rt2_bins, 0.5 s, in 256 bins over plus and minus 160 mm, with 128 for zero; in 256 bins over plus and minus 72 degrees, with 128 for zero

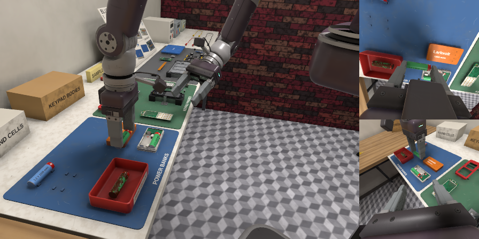R 428 175 101, -1 84 -55, 100 1 0, 68. L 434 391 62, 0 1 -100, 53 -85 -1, 64. Base. Camera 16 665 395, 57 -65 -51, -73 -68 6

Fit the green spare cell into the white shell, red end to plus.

0 128 128 128 128 128 128 70 126 79 118 128 128 129 109 128 128 128
